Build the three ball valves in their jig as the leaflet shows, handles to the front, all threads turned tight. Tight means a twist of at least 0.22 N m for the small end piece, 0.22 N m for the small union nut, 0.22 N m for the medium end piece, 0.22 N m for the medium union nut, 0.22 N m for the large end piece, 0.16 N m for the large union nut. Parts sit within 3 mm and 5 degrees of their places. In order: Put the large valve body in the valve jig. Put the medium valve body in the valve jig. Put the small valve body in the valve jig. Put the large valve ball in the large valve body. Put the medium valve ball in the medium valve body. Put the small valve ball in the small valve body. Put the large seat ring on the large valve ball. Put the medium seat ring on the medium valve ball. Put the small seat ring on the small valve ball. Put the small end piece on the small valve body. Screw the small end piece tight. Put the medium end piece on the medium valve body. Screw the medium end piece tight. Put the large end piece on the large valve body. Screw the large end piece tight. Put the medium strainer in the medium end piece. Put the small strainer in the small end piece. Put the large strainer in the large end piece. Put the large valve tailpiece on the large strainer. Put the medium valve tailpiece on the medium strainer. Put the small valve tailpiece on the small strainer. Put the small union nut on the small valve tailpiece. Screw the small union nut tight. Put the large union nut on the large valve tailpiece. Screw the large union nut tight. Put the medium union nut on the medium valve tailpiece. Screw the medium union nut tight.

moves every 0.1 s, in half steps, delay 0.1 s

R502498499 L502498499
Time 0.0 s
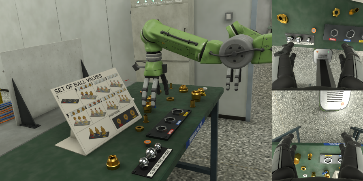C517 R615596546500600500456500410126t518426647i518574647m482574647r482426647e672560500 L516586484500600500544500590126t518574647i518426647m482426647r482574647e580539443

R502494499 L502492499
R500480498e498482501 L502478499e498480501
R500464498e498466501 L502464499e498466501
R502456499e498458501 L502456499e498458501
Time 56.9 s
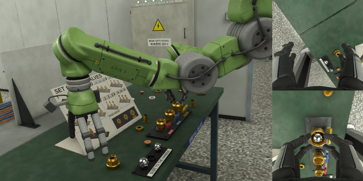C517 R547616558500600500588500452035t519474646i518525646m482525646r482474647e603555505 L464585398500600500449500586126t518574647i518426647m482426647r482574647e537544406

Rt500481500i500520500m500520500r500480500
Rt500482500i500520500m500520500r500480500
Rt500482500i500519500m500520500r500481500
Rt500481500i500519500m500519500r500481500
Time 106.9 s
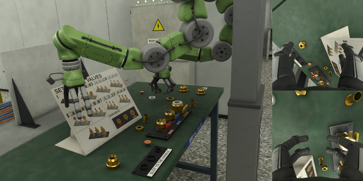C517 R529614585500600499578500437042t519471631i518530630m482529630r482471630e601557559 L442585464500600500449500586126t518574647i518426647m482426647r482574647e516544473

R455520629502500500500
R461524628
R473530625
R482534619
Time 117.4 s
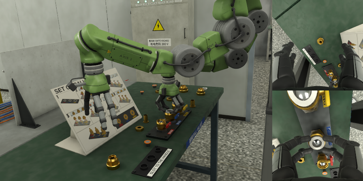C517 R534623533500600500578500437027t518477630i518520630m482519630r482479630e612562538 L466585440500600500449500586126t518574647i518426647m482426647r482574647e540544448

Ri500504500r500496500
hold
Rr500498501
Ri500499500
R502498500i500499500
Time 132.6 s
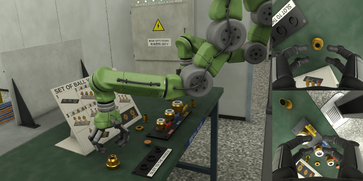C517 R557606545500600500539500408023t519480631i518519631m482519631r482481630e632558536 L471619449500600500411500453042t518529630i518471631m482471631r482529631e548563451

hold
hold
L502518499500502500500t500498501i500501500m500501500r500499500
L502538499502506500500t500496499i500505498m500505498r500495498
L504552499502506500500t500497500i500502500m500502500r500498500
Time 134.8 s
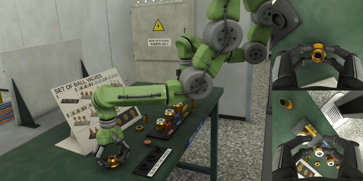C517 R557606545500600500539500408023t519480631i518519631m482519631r482481630e632558536 L471634449500600500410500457023t518521630i518482630m482482630r482519631e548564451

L502486500m500510495
L501474502500498502500
L503452513500484502500
L508432527500466500500
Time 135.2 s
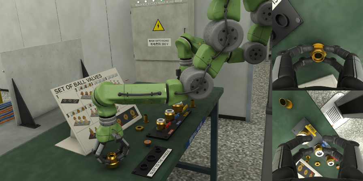C517 R557606545500600500539500408023t519480631i518519631m482519631r482481630e632558536 L471631450500600500411500455023t518521630i518482630m482482630r482519631e548564451

L517418554500444500500t500494496i500513493m500512493r500485492
L532416578500426500500t500493496i500514492m500514492r500484491
L546428594500412498500i500515492r500483491
L557444601500404498500
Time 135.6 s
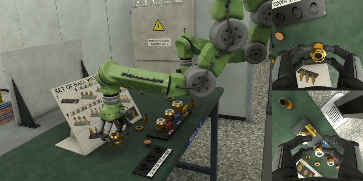C517 R557606545500600500539500408023t519480631i518519631m482519631r482481630e632558536 L476614462499600500438499421023t519521630i518482630m482482630r482519631e552563453

L563462602502400499500
L568476600502400499500
L571486594502402499500
L576494593500402498500
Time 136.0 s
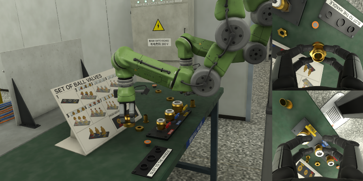C517 R557606545500600500539500408023t519480631i518519631m482519631r482481630e632558536 L489607483499600500506500400023t519521630i518482630m482482630r482519631e558564455

L582504593500402498500
L588512592502402500500
L594522584502410500500
L596530570502420499500
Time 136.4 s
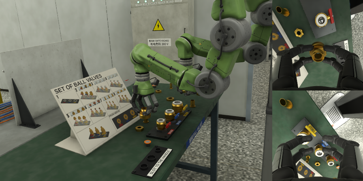C517 R557606545500600500539500408023t519480631i518519631m482519631r482481630e632558536 L506609502499600499569500428023t519521630i518482630m482482630r482519631e563567455

L581534545502440499500
L562530526502460499500
L534516511502480499500
L512504501
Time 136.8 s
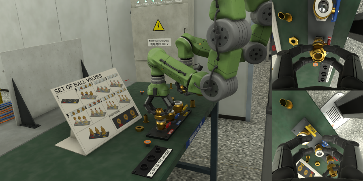C517 R558606546500600500539500408023t519480631i518519631m482519631r482481630e632558536 L521616511500600499591500459023t519521630i518482630m482483630r482519631e568569452

hold
hold
hold
hold
hold
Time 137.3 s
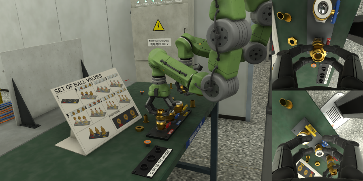C517 R557606545500600500539500408023t519480631i518519631m482519631r482481630e632558536 L521616511500600500592500460023t519521630i518482630m482482630r482519631e568569451

L502500499
hold
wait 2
L498502500
L498506500
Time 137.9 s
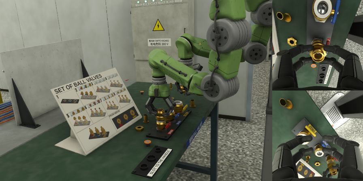C517 R557606545500600500539500408023t519480631i518519631m482519631r482481630e632558536 L522616511500600500592500460023t519521630i518482630m482482630r482519631e568569451

L498508500
L500508500
L502508499
L502508499
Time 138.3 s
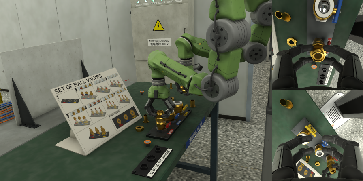C517 R557606545500600500539500408023t519480631i518519631m482519631r482481630e632558536 L521618511500600500592500460023t519521630i518482630m482482630r482519631e568569451

L500508498
L500508500
hold
hold
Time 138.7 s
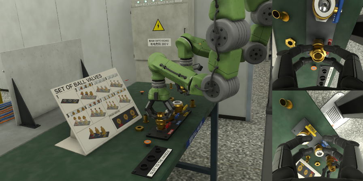C517 R558606545500600500539500408023t519480631i518519631m482519631r482481630e632558536 L521620511500600500592500460023t519521630i518482630m482483630r482520631e568569451

hold
L500502500500534500500t500491496i500517491m500516491r500480489
L500502500502570500500t500490495i500519490m500518490r500479487
L502502500502596500500i500519489m500519489r500478486
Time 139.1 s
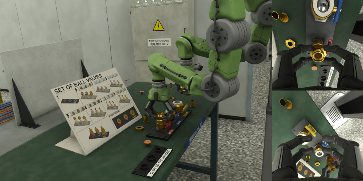C517 R558606545500600500539500408023t519480631i518519631m482519631r482481630e632558536 L521620511500600500588500452023t519521630i518482630m482483630r482519631e568569451

L502502500500612500500
L502502500500620500500
L502502500500622500500
L502502500500622500500
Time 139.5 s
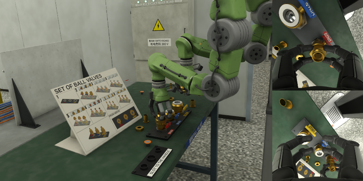C517 R558606545500600500539500408023t519480631i518519631m482519631r482481630e632558536 L521620511500600500530500405023t519521630i518482630m482483630r482519631e568568451

L502502499500622500500
L502502499500622500500
L502502499500622500500
L502502499500622500500
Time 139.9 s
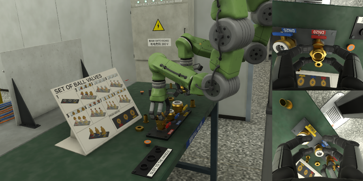C517 R558606545500600500539500408023t519480631i518519631m482519631r482481630e632558536 L521620511500600500445500416023t519520630i518482630m482483630r482519631e568568451

L502500499500622500500
L502500499500620500500
L502500499500620500500
L501500496500620500500
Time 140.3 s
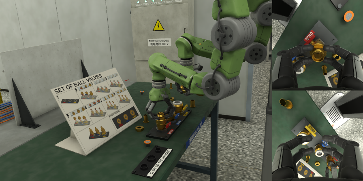C517 R558606545500600500539500408023t519480631i518519631m482519631r482481630e632558536 L522621511500600500401500489023t519520630i518482630m482483630r482519631e569567451

L501500496500620500500
L500500498500620500500
L500500498500622500500
L500500498500622500500e500500500
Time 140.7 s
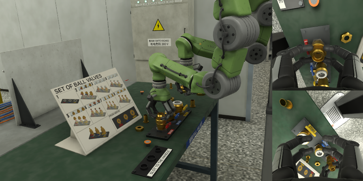C517 R558606546500600500539500408023t519480631i518519631m482519631r482481630e632558536 L522621511500600500428500570023t519520630i518482630m482482630r482519631e569566450

L499500498500620500500
L499500498500620500500
L499498498500620500500
L498498500500620500500
